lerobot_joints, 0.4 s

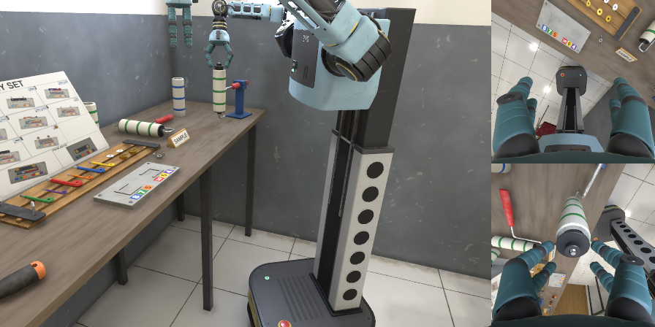R joints 58 120 -56 102 -58 91 2, 288 -522 1069, 7 27 -96, -97 25 0, 52, tips 19 -35 131, 19 33 131, -19 35 131, -19 -35 132. L joints 129 5 -103 67 -50 97 -29, 454 -22 1194, 0 0 -100, 0 -100 0, 112, tips 19 66 131, 19 -66 131, -19 -66 131, -19 66 131. Torso joints 701. Base. Camera 478 933 1260, -20 -89 -40, -98 20 3
{"right_j1.pos": 57.6, "right_j2.pos": 119.7, "right_j3.pos": -55.8, "right_j4.pos": 101.9, "right_j5.pos": -57.6, "right_j6.pos": 91.4, "right_j7.pos": 2.3, "right_grip.pos": 46, "right_thumb_x.pos": 18.6, "right_thumb_y.pos": -34.5, "right_thumb_z.pos": 131.4, "right_index_x.pos": 18.6, "right_index_y.pos": 33.2, "right_index_z.pos": 131.2, "right_middle_x.pos": -18.6, "right_middle_y.pos": 34.7, "right_middle_z.pos": 131.4, "right_ring_x.pos": -18.6, "right_ring_y.pos": -35.2, "right_ring_z.pos": 131.5, "left_j1.pos": 129.4, "left_j2.pos": 4.6, "left_j3.pos": -103.1, "left_j4.pos": 67.3, "left_j5.pos": -50.4, "left_j6.pos": 97.3, "left_j7.pos": -29.3, "left_grip.pos": 100, "left_thumb_x.pos": 18.6, "left_thumb_y.pos": 66.1, "left_thumb_z.pos": 131.0, "left_index_x.pos": 18.6, "left_index_y.pos": -66.1, "left_index_z.pos": 131.0, "left_middle_x.pos": -18.6, "left_middle_y.pos": -66.1, "left_middle_z.pos": 131.0, "left_ring_x.pos": -18.6, "left_ring_y.pos": 66.1, "left_ring_z.pos": 131.0, "t1.pos": 700.6, "forward.pos": 0.0, "left.pos": 0.0, "turn_left.pos": 0.0}

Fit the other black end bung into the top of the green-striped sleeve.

{"right_j1.pos": 57.4, "right_j2.pos": 119.7, "right_j3.pos": -53.4, "right_j4.pos": 101.3, "right_j5.pos": -57.1, "right_j6.pos": 93.4, "right_j7.pos": 3.0, "right_grip.pos": 52, "right_thumb_x.pos": 18.5, "right_thumb_y.pos": -37.1, "right_thumb_z.pos": 130.9, "right_index_x.pos": 18.6, "right_index_y.pos": 36.3, "right_index_z.pos": 130.8, "right_middle_x.pos": -18.6, "right_middle_y.pos": 36.6, "right_middle_z.pos": 131.6, "right_ring_x.pos": -18.6, "right_ring_y.pos": -37.5, "right_ring_z.pos": 131.7, "left_j1.pos": 129.4, "left_j2.pos": 4.6, "left_j3.pos": -103.1, "left_j4.pos": 67.3, "left_j5.pos": -50.4, "left_j6.pos": 97.3, "left_j7.pos": -29.3, "left_grip.pos": 100, "left_thumb_x.pos": 18.6, "left_thumb_y.pos": 66.1, "left_thumb_z.pos": 131.0, "left_index_x.pos": 18.6, "left_index_y.pos": -66.1, "left_index_z.pos": 131.0, "left_middle_x.pos": -18.6, "left_middle_y.pos": -66.1, "left_middle_z.pos": 131.0, "left_ring_x.pos": -18.6, "left_ring_y.pos": 66.1, "left_ring_z.pos": 131.0, "t1.pos": 700.7, "forward.pos": 0.0, "left.pos": 0.0, "turn_left.pos": 0.0}
